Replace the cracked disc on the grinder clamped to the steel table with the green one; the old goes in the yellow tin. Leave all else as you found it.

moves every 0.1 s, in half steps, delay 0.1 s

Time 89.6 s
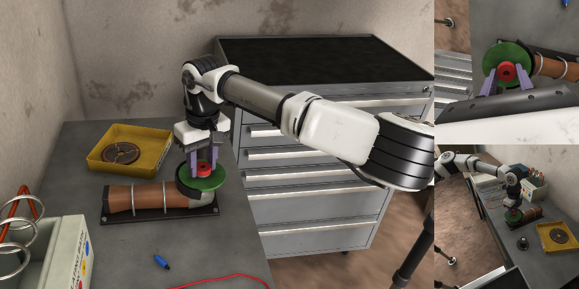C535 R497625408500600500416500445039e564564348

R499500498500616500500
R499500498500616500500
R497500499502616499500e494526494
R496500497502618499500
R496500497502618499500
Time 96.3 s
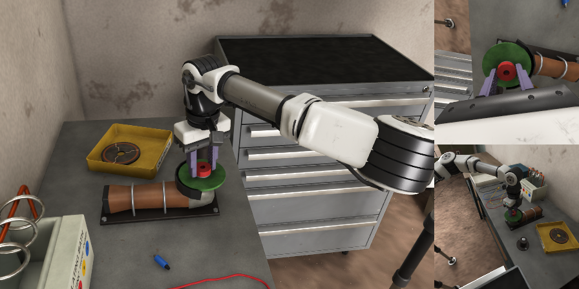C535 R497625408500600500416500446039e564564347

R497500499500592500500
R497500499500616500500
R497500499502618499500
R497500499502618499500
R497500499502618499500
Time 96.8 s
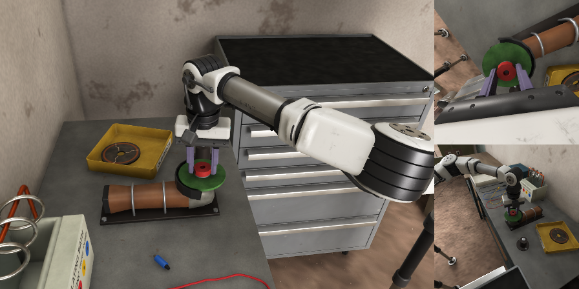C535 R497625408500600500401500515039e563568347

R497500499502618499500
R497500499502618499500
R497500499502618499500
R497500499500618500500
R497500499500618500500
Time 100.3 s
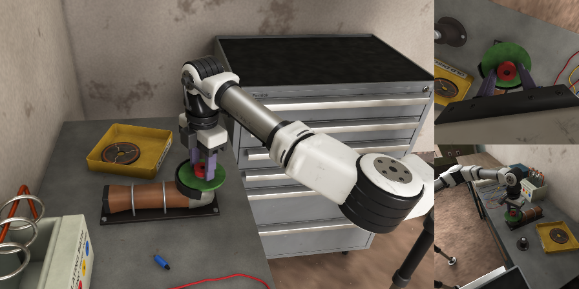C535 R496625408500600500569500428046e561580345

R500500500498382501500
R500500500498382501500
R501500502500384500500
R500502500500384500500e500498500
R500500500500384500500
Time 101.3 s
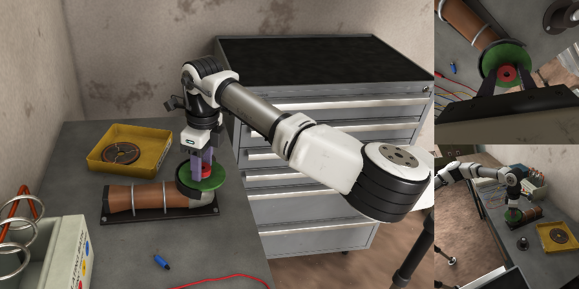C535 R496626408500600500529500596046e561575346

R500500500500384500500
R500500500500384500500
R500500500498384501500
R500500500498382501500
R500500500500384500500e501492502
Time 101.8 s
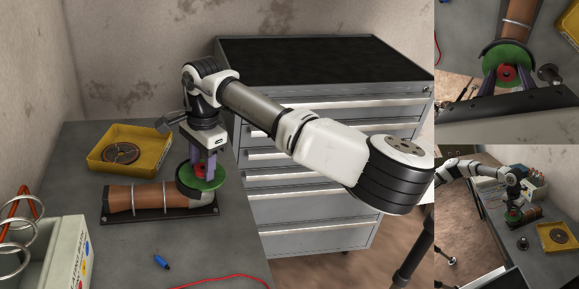C535 R496626408500600500432500573046e562571346

R500500500500384500500
R500500500500384500500
R500500500500384500500
R500500500500390500490
R500500500500426500500
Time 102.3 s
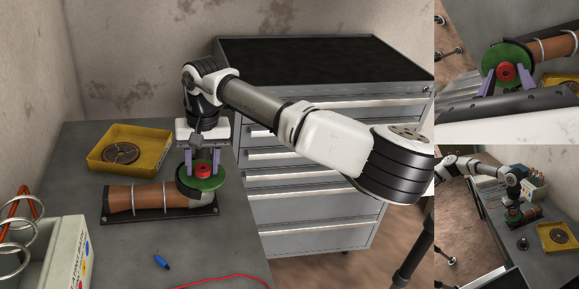C535 R496626408500600500402500478046e563567346

R500498500498466501500
R499500498500490500500
R499500498500498500495
R499500498500500500495
hold
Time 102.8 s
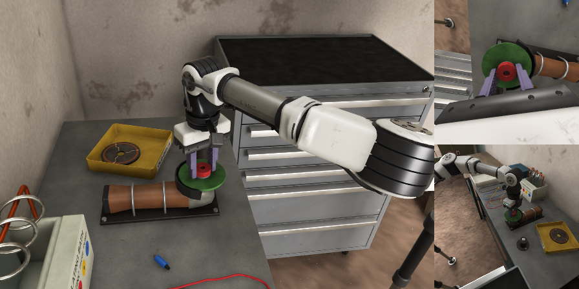C535 R497626408500600500416500446039e563566347

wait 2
R499500498500544500500
R499500498500586500500
R499500498500608500500
R497500499500610500500
R497500499500610500500
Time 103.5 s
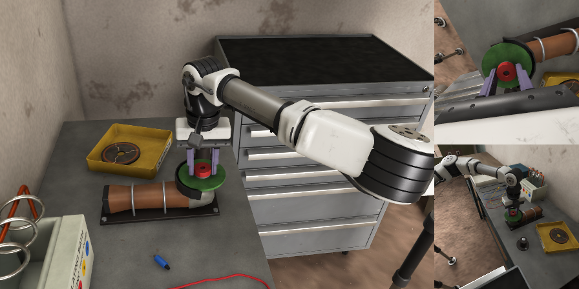C535 R497626408500600500400500500039e563568346

R497500499500610500500
R497500499502612499500
R497500499502612499500
R497500499502610499500
R497500499500610500500
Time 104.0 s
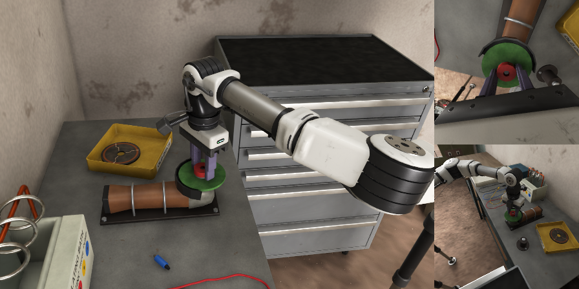C535 R497626408500600500444500583039e562572346

R497500499500610500500
R496500500500610500500
R496500500502610499500
R496500500502612499500
R496500500502612499500
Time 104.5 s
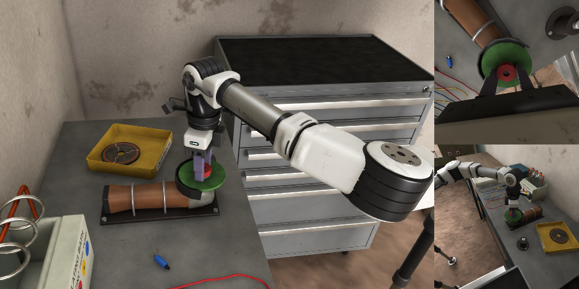C535 R497626408500600500537500593039e562575345

R496500500502610499500
R496500502502610499500
R496500502502610499500e497520499
R496500502502612499500
R496500502501612497500
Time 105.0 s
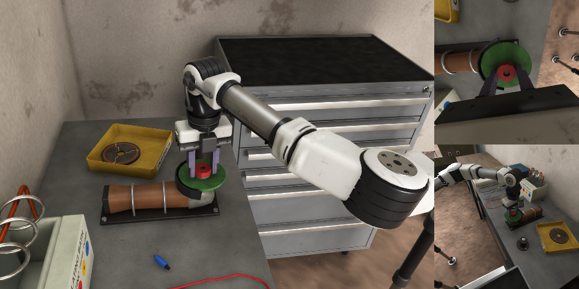C535 R497626408499600500598501521039e561578345

R498500501501610497500
R498500501501610497500
R498500501501610497500
R498500501501612497500
R498500501501612497500
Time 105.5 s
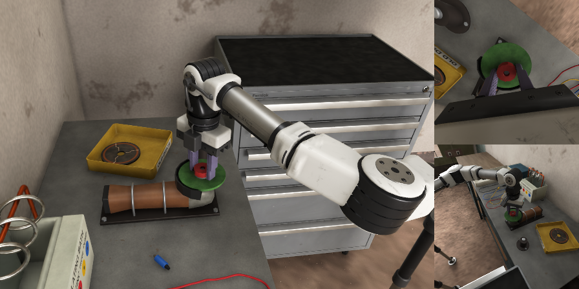C535 R496626408499600500573501431039e561580345

R498500501499610498500
R498500501499610498500
R498500501499612498500
R500500500499610498500
R500500500499604498510
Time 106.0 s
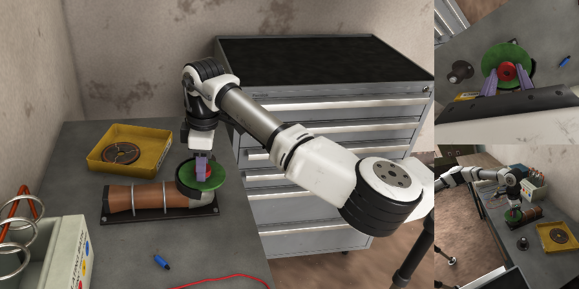C535 R496626408500600501483501401039e561582345

R500500500499576498507
R500500500500544500500
R500500500500486500500
hold
hold
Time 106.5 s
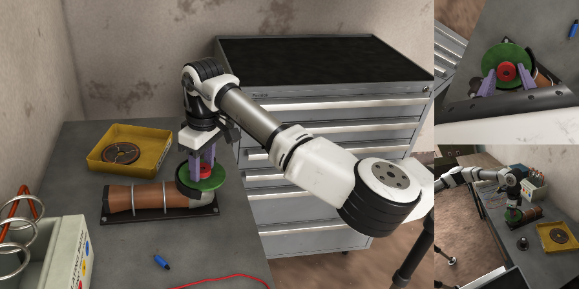C535 R496626408500600501452500413046e560582345

hold
hold
R500500500500500500488
hold
hold
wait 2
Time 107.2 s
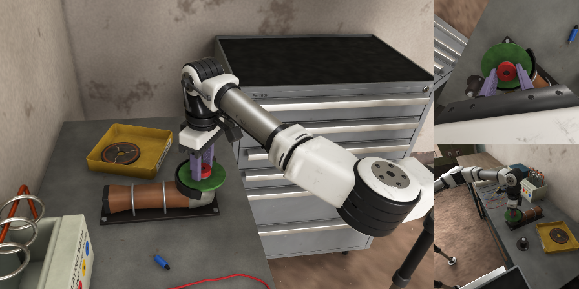C535 R496626408500600500452501412039e560582345

hold
R500500500500502500492
R500500500500510500500
R500500500500514500500
R500500500500512500500
hold
R500500500500510500500
hold
R502500499500510500514
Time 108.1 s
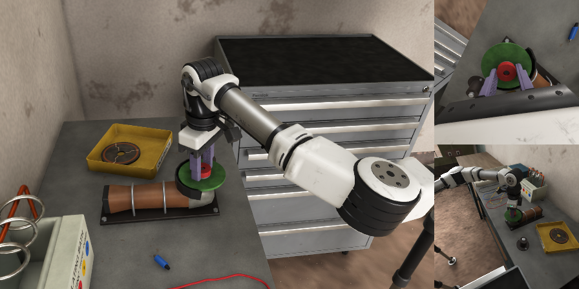C535 R496626408500600500450500413039e560582345

hold
hold
hold
R500500500
hold
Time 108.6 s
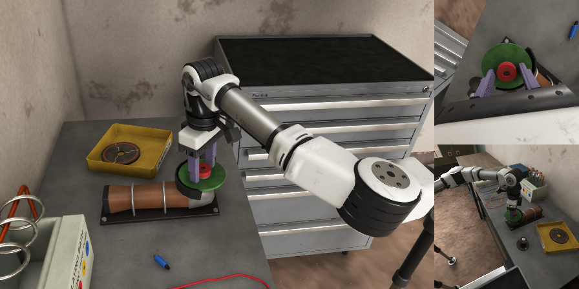C535 R497626408500600500447500415053e560582345

R500496500500502500504
R500484500
R502468499501498502509
R504448500
R514436497502498508503
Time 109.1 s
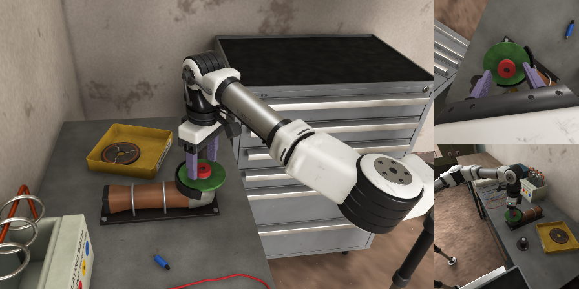C535 R497622408499600501447500415066e561581345

R532430496503498519500
R548434492503498528500
R557442492503498530500
R557452492503500530500
R553458492503500528500
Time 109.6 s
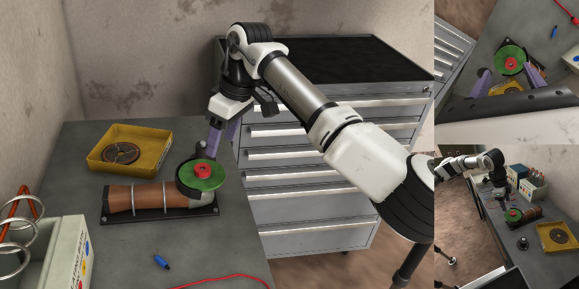C535 R506606406482598503449493414069e569573335

R544464492503500523500
R532476496502500517500
R518486499501500511500
hold
R502498499
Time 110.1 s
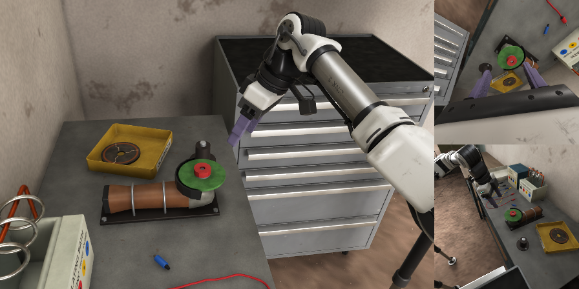C535 R516598405463593505451485414069e578570325

hold
hold
hold
hold
hold
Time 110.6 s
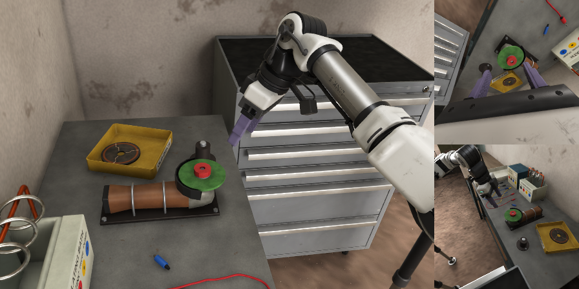C535 R516598405463593505451485414069e578569325

hold
hold
hold
hold
hold
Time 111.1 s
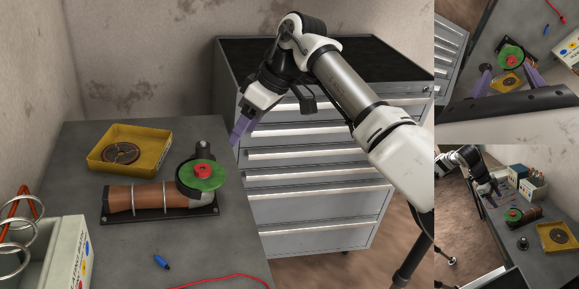C535 R516598405463593505451486414069e578569325

done
